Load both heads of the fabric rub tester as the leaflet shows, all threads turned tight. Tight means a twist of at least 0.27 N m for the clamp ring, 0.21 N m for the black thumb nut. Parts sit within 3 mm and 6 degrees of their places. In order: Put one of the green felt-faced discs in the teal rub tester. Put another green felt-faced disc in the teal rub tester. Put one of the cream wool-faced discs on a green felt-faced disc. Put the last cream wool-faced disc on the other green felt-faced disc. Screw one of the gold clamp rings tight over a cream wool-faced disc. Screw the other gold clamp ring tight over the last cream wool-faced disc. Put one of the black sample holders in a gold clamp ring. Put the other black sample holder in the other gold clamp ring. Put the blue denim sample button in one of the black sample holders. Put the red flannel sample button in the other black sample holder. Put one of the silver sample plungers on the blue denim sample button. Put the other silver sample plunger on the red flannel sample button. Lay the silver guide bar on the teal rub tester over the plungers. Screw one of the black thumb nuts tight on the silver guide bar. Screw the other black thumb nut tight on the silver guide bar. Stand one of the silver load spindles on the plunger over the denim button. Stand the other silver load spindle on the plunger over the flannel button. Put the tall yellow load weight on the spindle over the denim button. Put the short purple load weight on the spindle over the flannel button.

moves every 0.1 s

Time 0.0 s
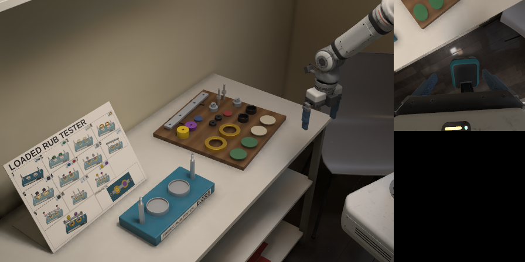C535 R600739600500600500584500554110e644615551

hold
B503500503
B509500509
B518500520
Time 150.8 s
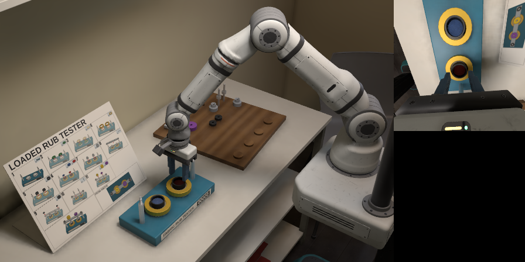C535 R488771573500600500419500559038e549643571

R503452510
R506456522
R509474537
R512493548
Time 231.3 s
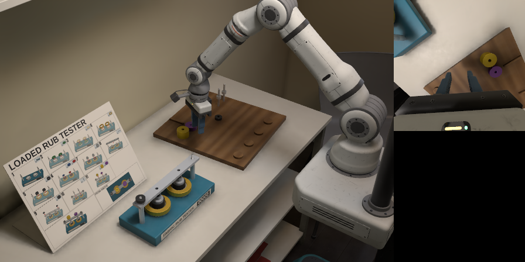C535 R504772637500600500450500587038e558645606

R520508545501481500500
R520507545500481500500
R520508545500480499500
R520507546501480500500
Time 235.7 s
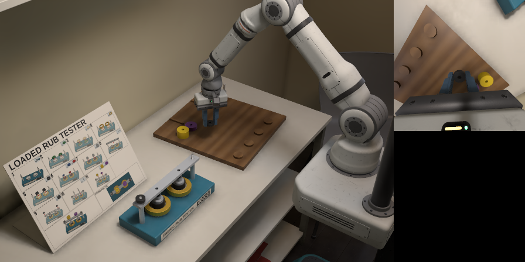C535 R513773645500600500405500469028e562645612

R488482455500480500500
R488482455500480500500
R488482455499480500500
R488482455499479500500
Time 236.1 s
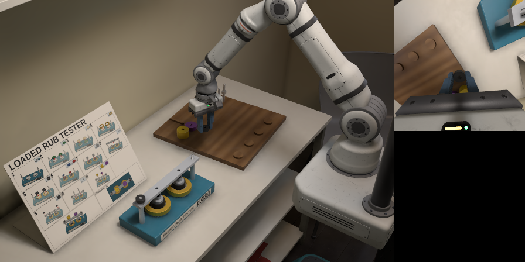C535 R508766626500600500418500443028e562638600

R488482455500479500500
R488482455500480500500
R488482455500480500500
R488482455499480500500
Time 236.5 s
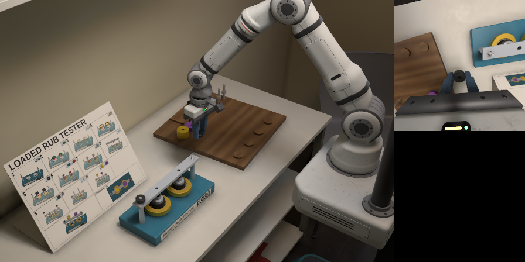C535 R504759607500600501438500422028e564633589

R489482455499480500500
R489482456499481500500
R489486459500482500500
R492498471500487500500
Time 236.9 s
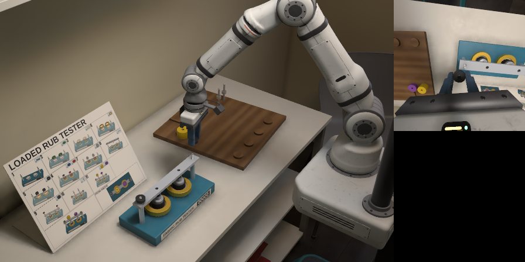C535 R499752590500600501461500408028e566630579

R496509484500493500500
R499510495499497500500
R499504498
hold
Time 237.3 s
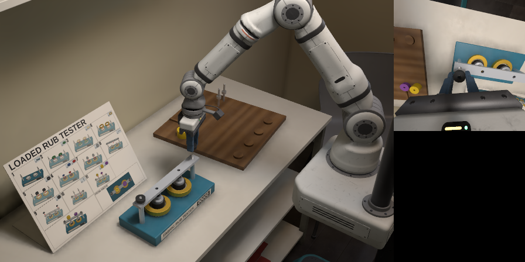C535 R499755587500600500465500406028e563631578

R500500500
hold
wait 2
R501507500
R501514500
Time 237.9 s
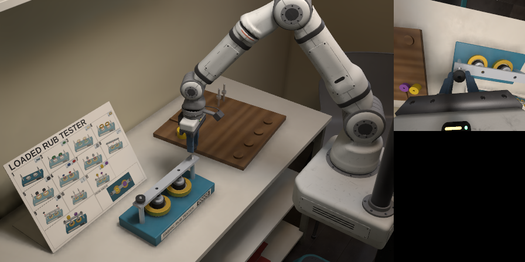C535 R499757587500600500465500406028e563631578

R501515500
R500511500
R500509499
R500509499
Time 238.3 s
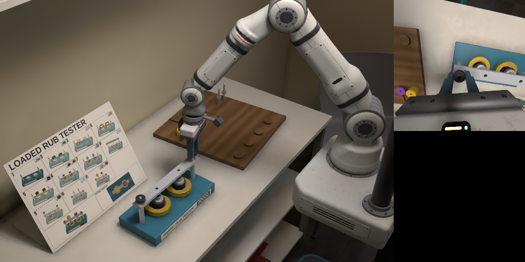C535 R499762587500600500465500406028e560634578

R500507500
R500504500500504500500
R500501500500523500500
R500500500500544500500
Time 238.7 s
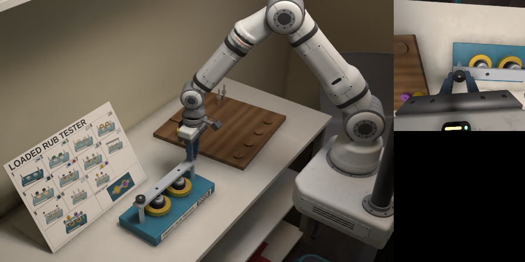C535 R499764587500600500453500412028e559635578

R500500500500556500500
R500500500500558500500
R500500500500559500500
R500500500500559500500
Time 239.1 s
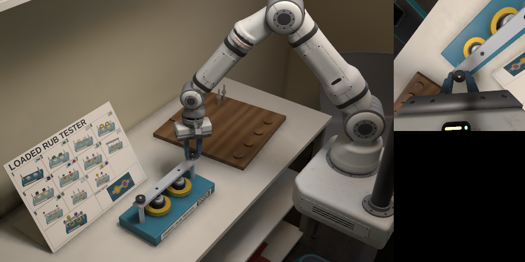C535 R499764587500600500401500483028e559635578

R500500500500559500500
R500500500500558501500
R500500500500558501500
R500500500500559500500
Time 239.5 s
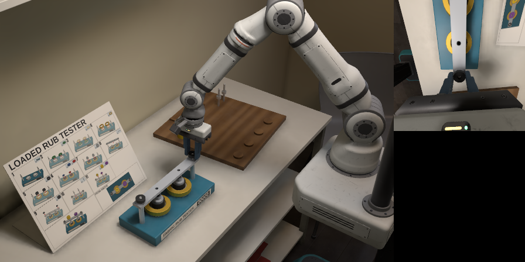C535 R499764587500600500421500561028e559635578

R500500500500559500500
R500500500500559500500
R500500500500559500500
R500500500500559501500
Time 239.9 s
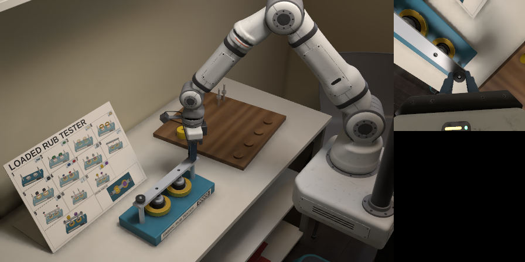C535 R498764587500600500493500600028e558635578

R500500500500558501500
R500500500499558500500
R501500500499559500500
R501500500500559501500
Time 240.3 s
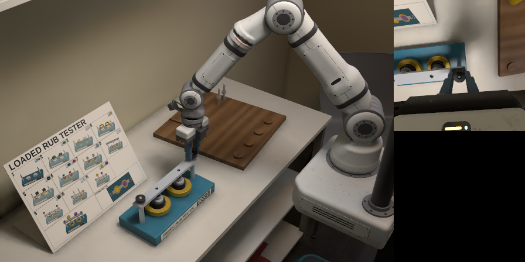C535 R499764588500600500569500573027e558635578

R501500500500559501500
R501500500499559501500
R501500500499559500500
R501500500500558500500
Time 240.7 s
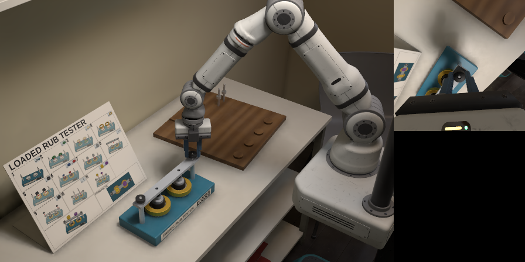C535 R499764588500600500600500498027e559635578

R501500500500558500500
R501500500500559500500
R500500500500559501500
R500500500500559501500
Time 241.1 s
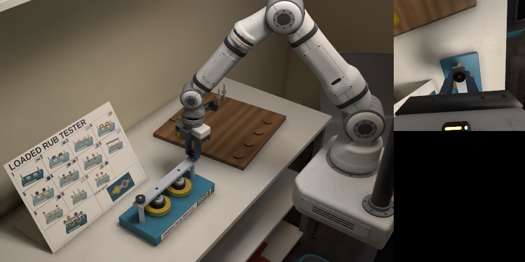C535 R499764588500600500566500425027e559635578

R500500500500558500500
R500500499500555500500
R500500500500536500500
hold
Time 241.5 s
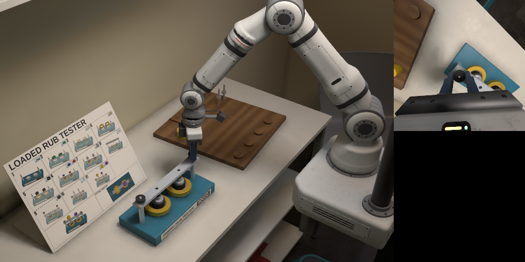C535 R499764588500600500509500400027e558635578

hold
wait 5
R500501500500501500510
hold
hold
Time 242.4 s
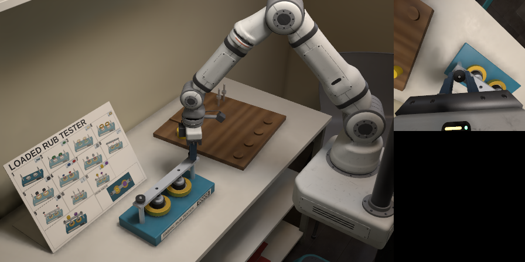C535 R499764588500600500509500400027e558635578

R500500500
hold
hold
R500500500500488500500
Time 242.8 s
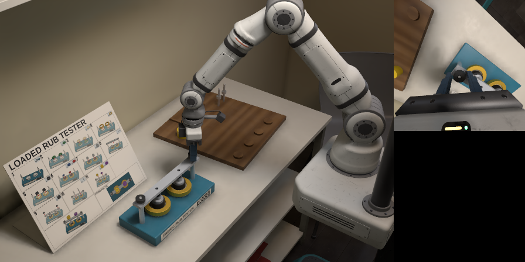C535 R499764588500600500509500400037e558635578

R500500500500467500500
R500500500500451500500
R500500500500446500500
R500500500500445500500
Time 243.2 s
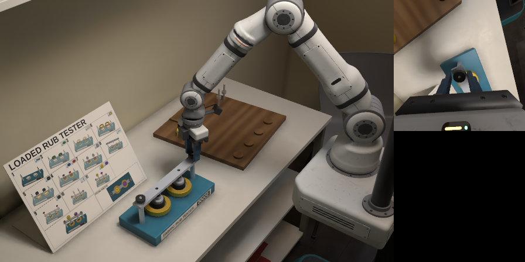C535 R499764588500600500562500422037e558635578

R501500500500445500500
R500499500500444500500
R500499500500445500500
R500499500500445500500
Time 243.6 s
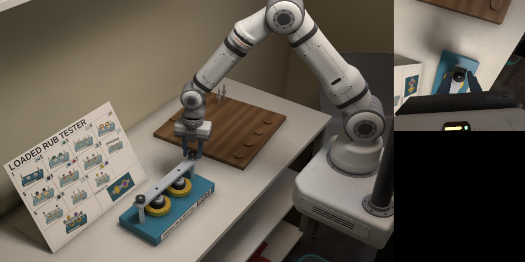C535 R499764588500600500599500489037e558635578

R500500500500445500500
R500500500501445500500
R500500500501445500500
R500500500500444499500
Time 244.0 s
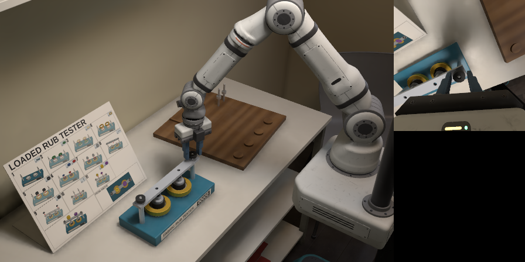C535 R499764588500600500578500562037e559635578

R500500500500444499500
R500500500500445500500
R500500499500445500500
R500499500500445500500
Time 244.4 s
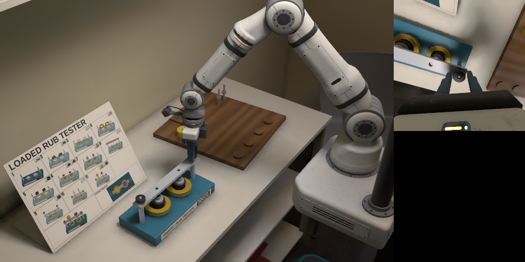C535 R499764588500600500511500599037e558635578

R500500500501445500500
R500500500501445500500
R501499500500445500500
R500499500500445500500
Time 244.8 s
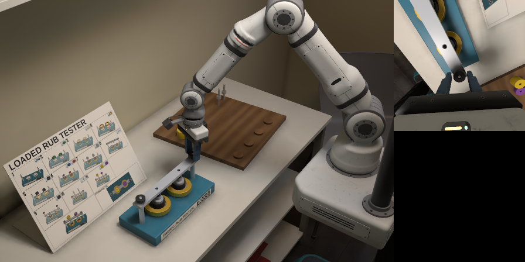C535 R499764587500600500438500578037e558635578

R500500500500445500500
R500500500501444500500
R500500500501444500500
R500500500500445500500
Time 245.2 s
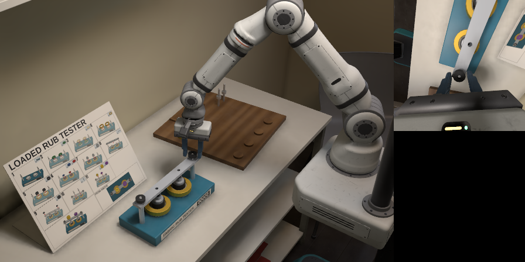C535 R499764588500600500401500511037e559635578

R500500500500445499500
R500499500500445500500
R500499500500445500500
R501500500500457500500
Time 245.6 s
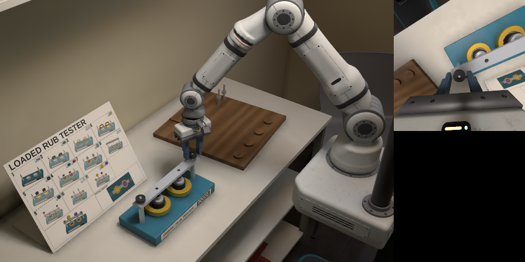C535 R499764588500600500416500446037e558635578

R500500500501477500500
hold
hold
R500500500500500500480
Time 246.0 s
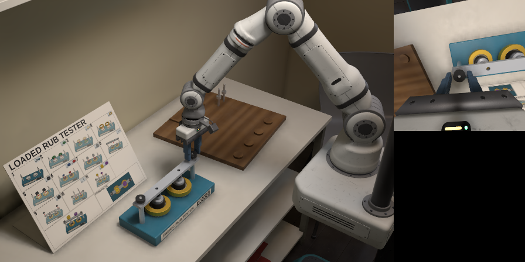C535 R499764588500600500436500423037e558635578

hold
hold
hold
hold
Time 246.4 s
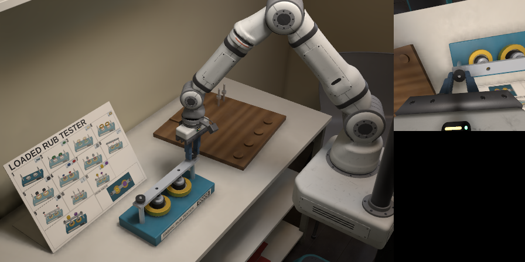C535 R499764588500600500436500423027e558635578

hold
R500500500499512500500
R500500500499533500500
R500500500500550500500
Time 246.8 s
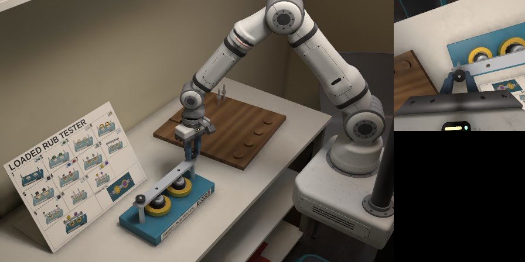C535 R499764588500600500422500437027e558635578

R500500500500555500500
R500500500500556501500
R500500500500556501500
R500500500500556501500
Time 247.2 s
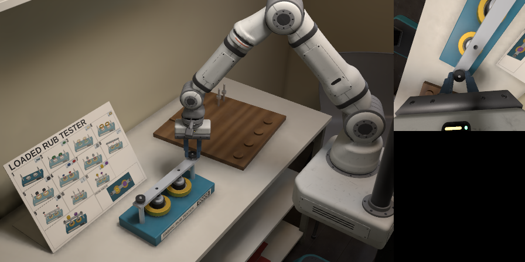C535 R499764588500600500401500511027e558635578

R500500500500556501500
R500500500500556501500
R500500500500555501500
R500500500500555501500
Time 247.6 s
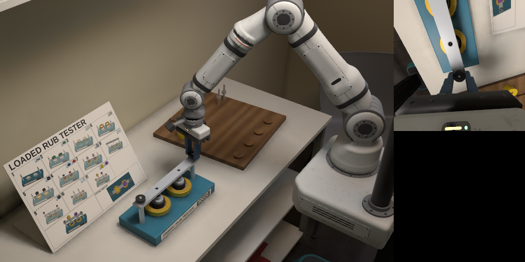C535 R499764588500600500438500579027e558635578

R500500500500556501500
R500500500500556501500
R500500500500556500500
R500500500500556500500
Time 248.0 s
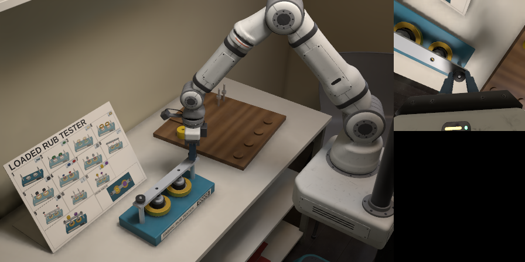C535 R499764588500600500513500599027e558635578

R500500500500556501500
R500500500500556501500
R500500500500556501500
R500500500500556501500
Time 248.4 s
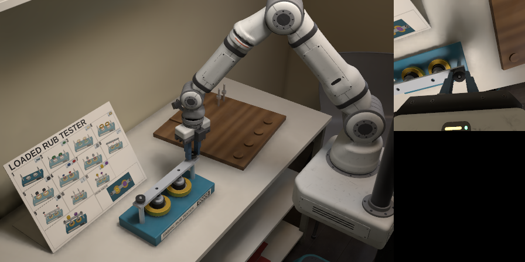C535 R499764587500600500580499560027e558635578

R500500500500556501500
R500500501500556501500
R500500501500555501500
R500500501500555501500
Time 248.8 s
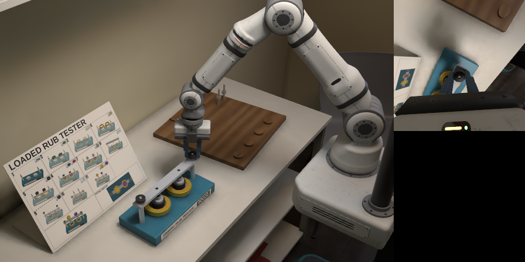C535 R499764587501600500599499486027e558635578

R500500501500556501500
R500500501500556501500
R500500501500556501500
R500500500500556501500
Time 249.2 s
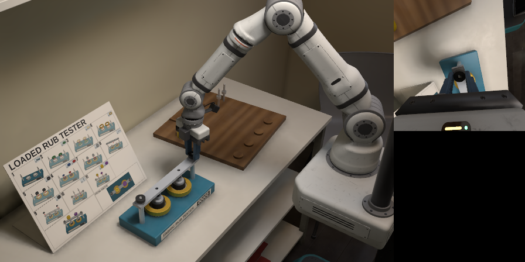C535 R499764587501600500567499426027e558635578

R500500500500556501500
R500500500501544500500
R500500500501523500500
hold
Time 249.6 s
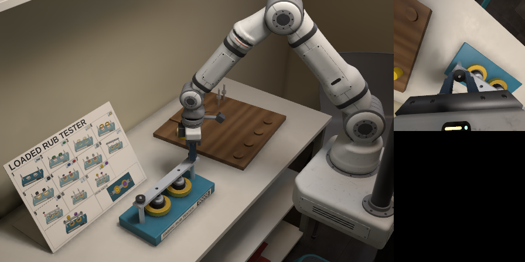C535 R499764588500600500504500400027e558635578

hold
hold
R500500500500500500510
hold
hold
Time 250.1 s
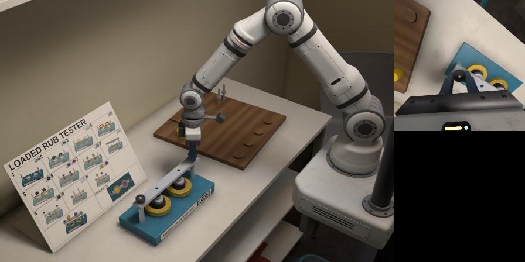C535 R499764588500600500504500400028e558635578

hold
hold
hold
R501499500500488500500
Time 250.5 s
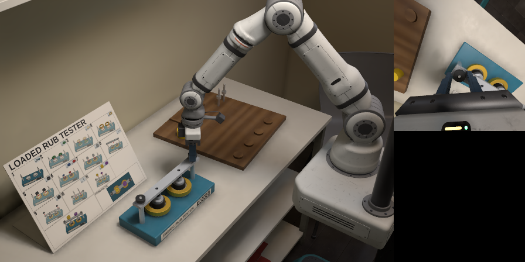C535 R499764587500600500505500400037e558635578

R501499500500468500500
R500500500500452500500
R500500500500446500500
R500500500500444500500
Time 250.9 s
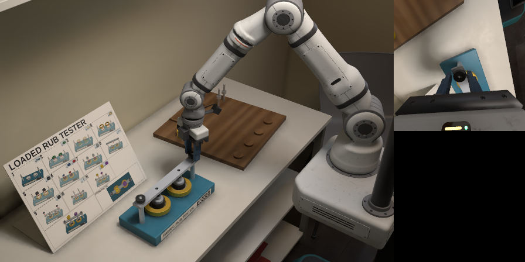C535 R499764588500600500566500425037e558635578

R500500500500444500500
R500500500500445500500
R500500500500445500500
R500499500500445500500
